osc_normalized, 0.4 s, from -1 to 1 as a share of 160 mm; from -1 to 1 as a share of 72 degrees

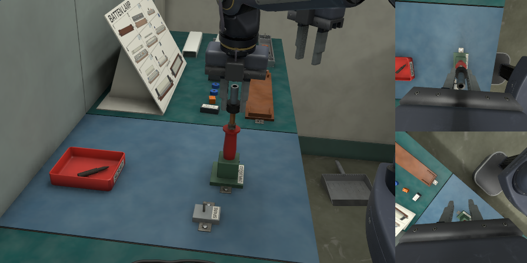R 298 -355 232, 0 0 -100, -72 69 0, 35. L 449 -193 175, -1 -15 -99, -100 4 0, 25. Base. Camera 431 561 524, 10 -87 -48, -99 -14 4

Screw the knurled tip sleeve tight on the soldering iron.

[0.000, 0.000, 0.000, 0.000, 0.000, 0.000, 0.36, -0.001, -0.016, -0.023, 0.086, -0.005, 0.000, 0.99, 0.000, 0.000, 0.000]
